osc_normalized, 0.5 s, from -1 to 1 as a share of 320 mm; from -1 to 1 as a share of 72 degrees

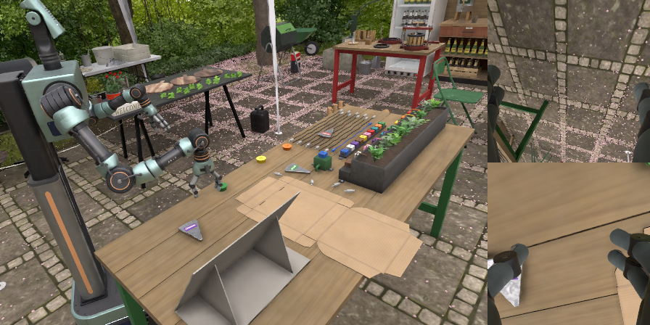R 500 -351 91, 0 0 -100, 99 16 0, 80, tips 0 -49 145, 12 48 146, -12 48 147. L 432 300 148, 31 -14 -94, -36 90 -26, 126, tips 0 75 145, 12 -74 147, -12 -74 147. Base. Camera 261 -1476 832, 30 82 -48, 92 -38 -8

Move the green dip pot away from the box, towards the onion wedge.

[0.261, 0.288, -0.010, 0.000, 0.003, -0.015, -0.28, 0.000, 0.000, 0.000, 0.000, 0.000, 0.000, 0.000, 0.000, 0.000, -0.001, 0.001, 0.000, 0.000, 0.000, 0.000, -1.00, 0.000, 0.000, 0.000, 0.000, 0.000, 0.000, 0.000, 0.000, 0.000, 0.000, 0.000, 0.000]
